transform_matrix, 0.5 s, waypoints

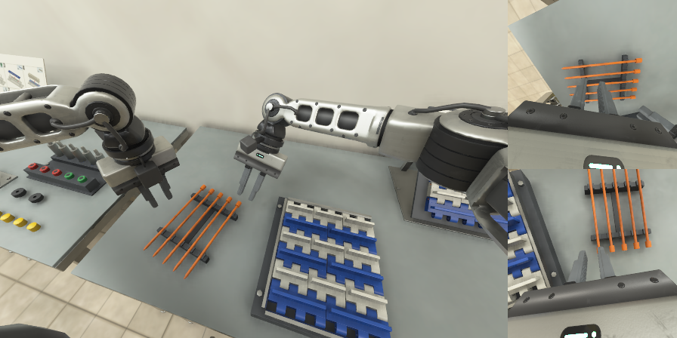R 413 82 71, -43 28 -86, 26 95 18, 21. L 330 251 122, 0 0 -100, 78 -62 0, 21. Base. Head 10 45. Camera 120 14 452, 70 12 -71, 17 -99 0
right matrix: -0.864 0.255 -0.435 0.413 0.139 0.949 0.282 0.082 0.484 0.183 -0.856 0.071; gripper: 0.021
left matrix: 0.620 0.785 -0.002 0.330 0.785 -0.620 0.004 0.251 0.002 -0.005 -1.000 0.122; gripper: 0.021
base: 0.000 0.000 0.000
head: 0.171 0.784

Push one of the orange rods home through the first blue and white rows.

right matrix: -0.849 0.322 -0.418 0.418 0.196 0.928 0.315 0.097 0.490 0.186 -0.852 0.046
left matrix: 0.620 0.784 -0.003 0.331 0.785 -0.620 0.004 0.251 0.001 -0.004 -1.000 0.121
